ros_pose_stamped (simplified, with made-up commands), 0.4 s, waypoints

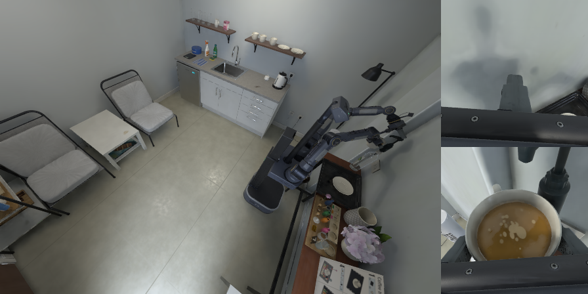R 479 317 1334, 63 53 -57, 65 -76 0, 97. L 556 306 1465, 79 -46 -42, -50 -86 0, 0. Base. Camera -259 -1094 2167, -27 55 -79, 83 54 9
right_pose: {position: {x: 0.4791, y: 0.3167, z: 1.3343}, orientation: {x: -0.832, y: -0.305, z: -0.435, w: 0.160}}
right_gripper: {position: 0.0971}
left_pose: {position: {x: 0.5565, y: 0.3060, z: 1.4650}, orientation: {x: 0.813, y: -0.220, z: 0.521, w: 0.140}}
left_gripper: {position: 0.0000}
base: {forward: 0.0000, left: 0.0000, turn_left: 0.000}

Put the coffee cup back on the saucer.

right_pose: {position: {x: 0.4790, y: 0.3166, z: 1.3354}, orientation: {x: -0.832, y: -0.304, z: -0.435, w: 0.161}}
right_gripper: {position: 0.0840}
left_pose: {position: {x: 0.5442, y: 0.3144, z: 1.4930}, orientation: {x: 0.816, y: -0.220, z: 0.517, w: 0.139}}
base: {forward: 0.0000, left: 0.0001, turn_left: 0.000}
